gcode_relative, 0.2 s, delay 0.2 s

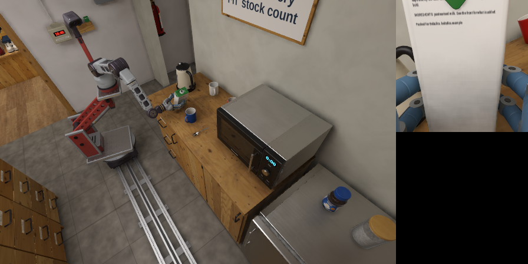R 794 -489 1003, 96 27 0, 24 -87 -43, 54, tips 18 -35 146, 18 35 146, -18 35 146, -18 -35 146. Base. Camera 612 -1695 1978, 15 64 -75, 94 -33 -9

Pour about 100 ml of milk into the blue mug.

G91 G1 X0.0 Y0.0 Z0.0 A0.0 B0.1 C0.3 S38.8
